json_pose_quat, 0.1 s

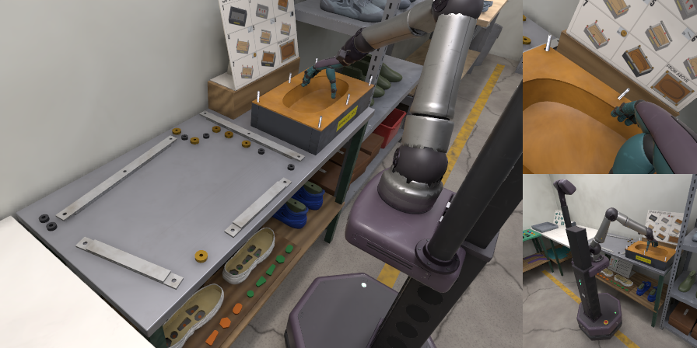R 495 -321 935, 3 7 -100, 100 -3 2, 96, tips 15 -14 122, 21 108 123, 4 109 124, -13 109 120, -28 106 101. Base. Camera 0 777 1509, 42 -65 -64, -81 -59 7
{"arm": {"position": [0.495, -0.321, 0.935], "rotation": [0.015, -0.718, -0.695, -0.032], "gripper": 0.096, "thumb": [0.015, -0.014, 0.122], "index": [0.021, 0.108, 0.123], "middle": [0.004, 0.109, 0.124], "ring": [-0.013, 0.109, 0.120], "little": [-0.028, 0.106, 0.101]}, "base": [0.000, 0.000, 0.000]}

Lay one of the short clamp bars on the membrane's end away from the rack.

{"arm": {"position": [0.495, -0.321, 0.949], "rotation": [0.015, -0.718, -0.695, -0.033], "index": [0.021, 0.109, 0.123], "ring": [-0.013, 0.109, 0.121]}}
